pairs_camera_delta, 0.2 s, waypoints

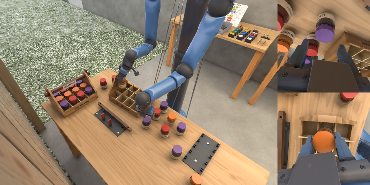R -122 -101 1202, -33 58 74, 39 -63 67, 49. L 50 138 1027, 14 47 87, -91 -30 30, 68. Base. Camera 1759, 1 -72 -69

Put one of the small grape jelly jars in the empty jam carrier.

R: position x=+0 y=-1 z=-1 grip=-11 | L: position x=+0 y=+0 z=+0 rotation rx=+0.1 ry=+0.1 rz=+0.6 | base forward=+0 left=+0 turn_left=+0.0
